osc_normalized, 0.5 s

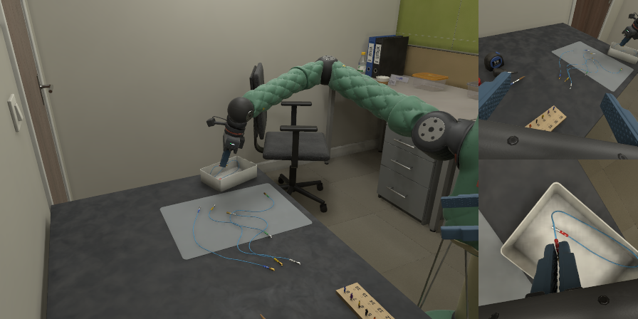R 571 -732 78, 22 -24 -95, -52 -85 9, 5. L 582 55 263, 48 -83 -29, -87 -49 -6, 110. Camera 1203 324 637, -50 -76 -41, -83 56 -2

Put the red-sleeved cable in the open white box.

[-0.316, 0.009, -0.303, 0.009, 0.006, 0.000, 0.90, 0.000, -0.001, 0.000, 0.000, 0.000, 0.000, -1.00]
